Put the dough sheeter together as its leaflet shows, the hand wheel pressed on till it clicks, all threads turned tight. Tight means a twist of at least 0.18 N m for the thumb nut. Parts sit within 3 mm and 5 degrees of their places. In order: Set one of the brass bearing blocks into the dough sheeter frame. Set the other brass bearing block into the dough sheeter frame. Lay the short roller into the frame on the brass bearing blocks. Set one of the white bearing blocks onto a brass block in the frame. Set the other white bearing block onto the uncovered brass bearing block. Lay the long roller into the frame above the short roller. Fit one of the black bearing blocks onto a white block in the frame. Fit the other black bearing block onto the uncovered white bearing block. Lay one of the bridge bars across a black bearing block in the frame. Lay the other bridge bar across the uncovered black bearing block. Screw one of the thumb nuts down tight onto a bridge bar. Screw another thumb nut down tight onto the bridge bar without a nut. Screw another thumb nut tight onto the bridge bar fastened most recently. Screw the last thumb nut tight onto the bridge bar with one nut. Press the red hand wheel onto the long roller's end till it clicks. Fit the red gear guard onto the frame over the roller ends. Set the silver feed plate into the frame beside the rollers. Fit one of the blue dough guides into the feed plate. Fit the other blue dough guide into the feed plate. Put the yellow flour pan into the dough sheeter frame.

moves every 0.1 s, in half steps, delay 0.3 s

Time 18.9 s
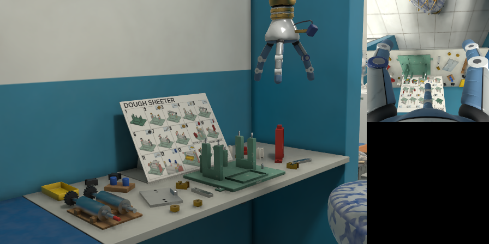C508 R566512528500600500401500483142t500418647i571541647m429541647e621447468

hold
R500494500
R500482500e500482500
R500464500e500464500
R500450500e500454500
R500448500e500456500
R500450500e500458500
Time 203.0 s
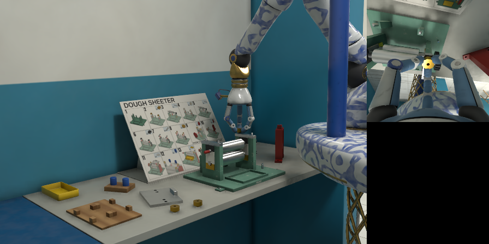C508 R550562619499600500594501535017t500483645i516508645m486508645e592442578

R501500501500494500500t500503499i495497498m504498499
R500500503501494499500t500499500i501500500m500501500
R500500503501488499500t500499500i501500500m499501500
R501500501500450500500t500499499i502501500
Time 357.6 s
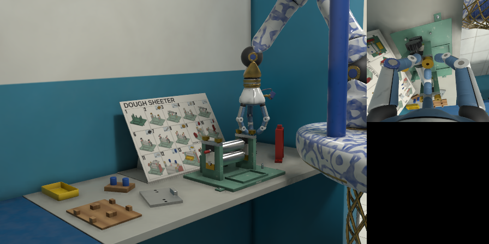C508 R559561608500600500519500402033t500475647i521512647m478512646e612437602

R501498501501390501500
R501500499500430500500
R500500500500472500500
hold
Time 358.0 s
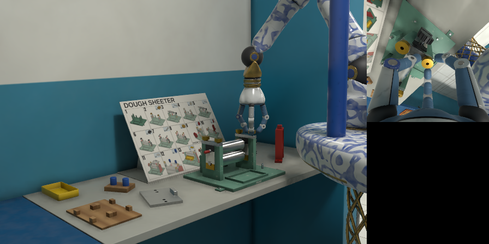C508 R560561608500600500585500447033t500475647i521512647m478512646e614438607

hold
R500500500500504500500t500503500i497499500m502499500
R500500500500506500500t500505500i495497500m504498500
R500500500500506500500t500505500
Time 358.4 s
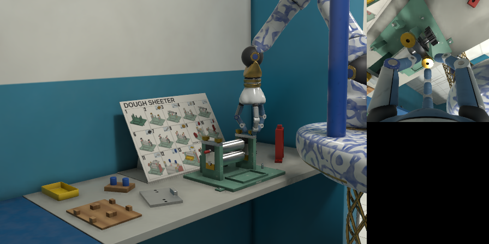C508 R559561608500600500591500458033t500475647i521512647m478512646e615439608

R500500500500514500500t500504500i496498500m504498500
R500500500500552500500t500502499i497498498m503499499
R500500500500594500500t500509495i488493493m511494494
R500500500500618500500t500516492i480489488m519489489
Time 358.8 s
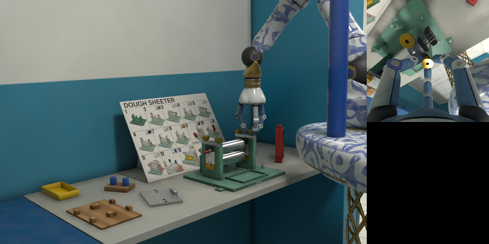C508 R559561608500600500586500450023t500480647i517510647m482510646e614439608

R500498500500620500500t500519491i478488486m521488487
R500498500500622500500t500522488i473485481m525486483
R501498501499622501500
R501498501499624501500i474485482m524487484
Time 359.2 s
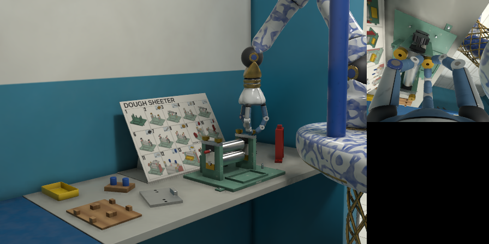C508 R559562608500600500532500405019t500482646i515508645m485508645e612437603

R501498501499622499500t500519489i475485483m523487485
R501498501499622499500t500519490
R501498501500622500500
R501498501500624500500
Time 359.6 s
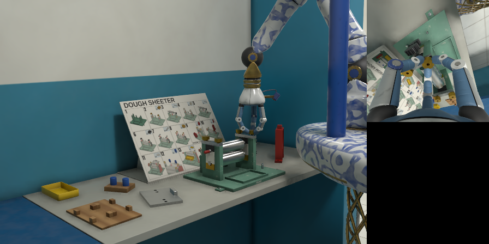C508 R559562608500600500448500415018t500483645i515509645m485508645e610436598

R500498503500622500500
R500498503500622500500t500518490i476486483m522487485
R500498503500622500500
R501498501500622500500i476487484m520488486
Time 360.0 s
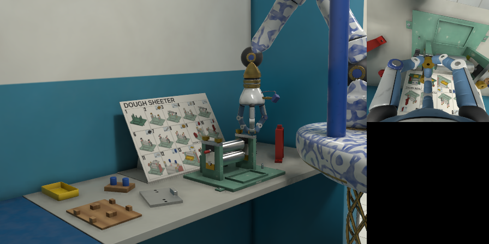C508 R559562608500600500401500485018t500483645i515509645m486509645e609436594

R501498501500624500500i475486484
R501498501501622501500
R501498501501622501500i475486483e493498473
R503498503500624500500
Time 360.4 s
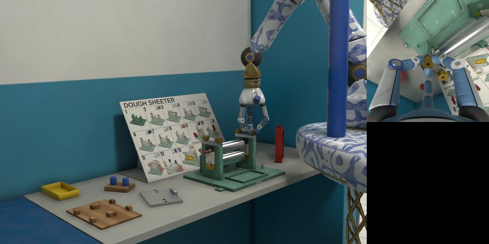C508 R559562608501600500425501566018t500483645i516508646m486509644e607436590

R501498501500624500500
R501498501500622500500i474487482m521488486
R501498501500622500500t500520489
R501498501500622500500
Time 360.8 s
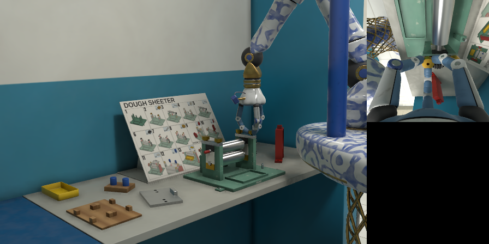C508 R559562608500600500504500600018t500482645i516508645m486508644e605436586

R503498500500622500500t500521489i473486482m523488485
R503498500500622500500
R503498500500622500500
R503498500500622500500i474486482
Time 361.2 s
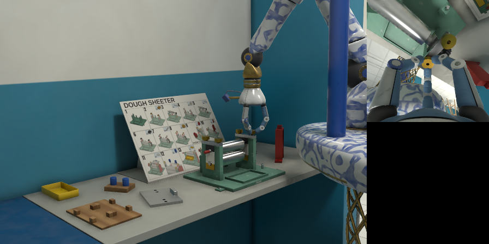C508 R559562608500600500579500561018t500482645i515508645m485508644e604436582

R503498500500614500500m523488485
R503498500500574500500
Rt500520489i475486483m522488485
hold
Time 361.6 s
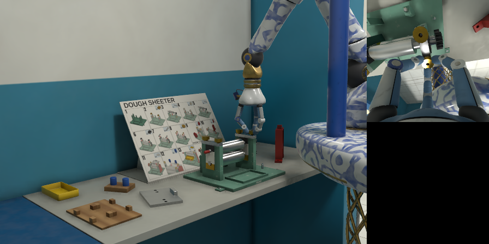C508 R559562608500600500598500481018t500482645i515508645m485508645e602437577

hold
Rt500510495i487493493m512494494
R503498500500488497500t500501500i499500500m501500500
R503498500500448497500t500499500i501500500m499500500
R503498500500408500500t500499500i501501500m499501500
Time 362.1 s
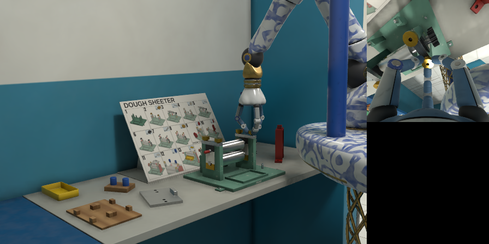C508 R559562608499600500595501468018t500482645i515508645m485508645e602437576

R503498503500386500500t500499499i502501499m499502499
R501500501500382500500t500498499m499502499
R500500500500384500500t500498499i503501500m498502500
R501500501500384500500t500498499
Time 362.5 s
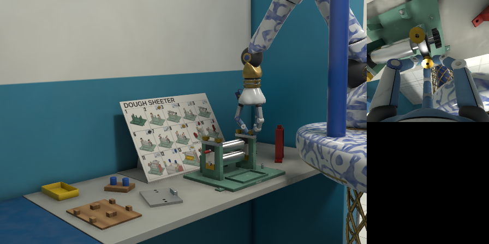C508 R560562608500600500599500511023t500479646i516510646m483508645e603436579

R500498503500384500500t500498501i503501501m498501501
R499500501500382500500t500498501i503502501m497502501
R499500501500382500500m497502501e504500513
R501500501500382500500
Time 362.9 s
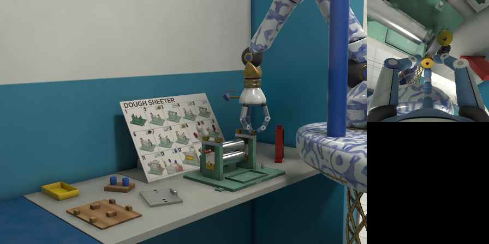C508 R560562608500600500558500581028t500477645i519511645m481510645e605436584

R500498500500384500500t500499500m498501501
R499498501500382500500
R499500501500384500500i501501500
R500500500500384500500
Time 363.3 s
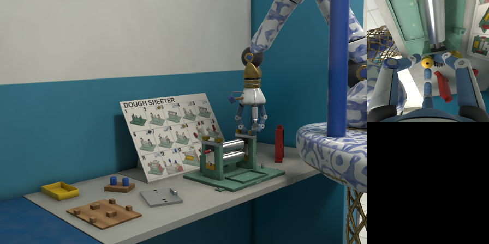C508 R560562609500600500477500597033t500475646i521512646m479512646e606436587

R500500500500384500500
R499498499500382500500
R499500499500382500500
R499500499501382499500
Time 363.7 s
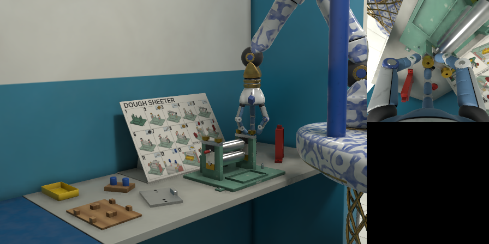C508 R559562609500600500413500549035t500474646i522513646m478512646e608436591

R500500500501382499500
R500500500500384500500
R501500499500384500500
R501500499500384500500
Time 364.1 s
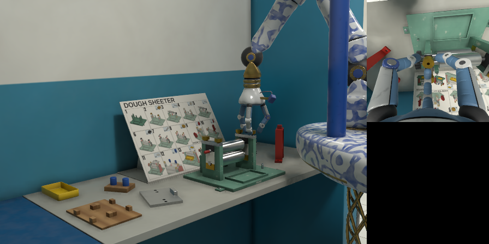C508 R559562609500600500406501467035t500474646i522513646m478512646e609436595

R500498497500382500500
R501498499500382500500e507502516
R501500499500382500500
R501500499500384500500
